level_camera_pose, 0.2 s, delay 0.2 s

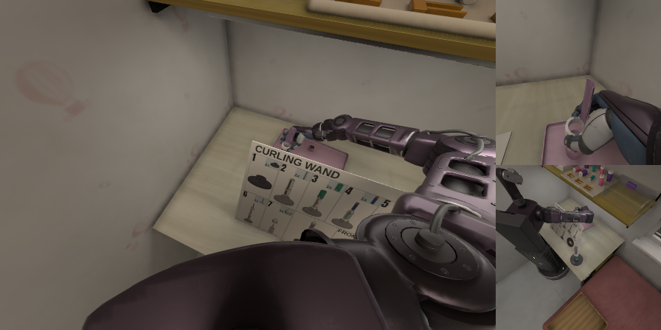R 150 527 392, -54 79 -29, -48 0 88, 28, tips 13 18 104, 20 58 105, 5 60 105, -8 34 52, -17 33 47. Base. Camera 1359, 0 87 50, 100 0 0
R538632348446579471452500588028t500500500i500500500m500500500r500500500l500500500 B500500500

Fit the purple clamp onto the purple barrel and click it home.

R539613357444578471454499589013t501520494i499491497m500488496r500500497l500500497
